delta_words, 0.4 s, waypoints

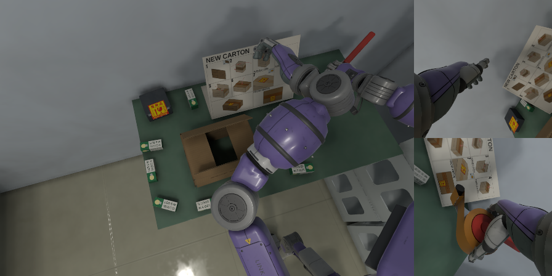R 517 736 516, 46 79 41, -67 0 74, 96, tips 16 -10 123, 21 108 121, 4 107 126, -12 106 122. L 145 510 383, -55 80 24, 2 30 -95, 0, tips 65 -96 79, 23 -81 105, 5 -84 111, -13 -79 106. Base. Camera 987, 0 94 35, 100 0 0

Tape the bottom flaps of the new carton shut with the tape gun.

R left 59 up 15 near 2 tipaway 7 ccw 23 tipright 12 close 9t500539502i499475505m500480501r500500500 L right 13 down 13 away 14 tipaway 0t499500500i500500500m500500501r500500500 B500500500
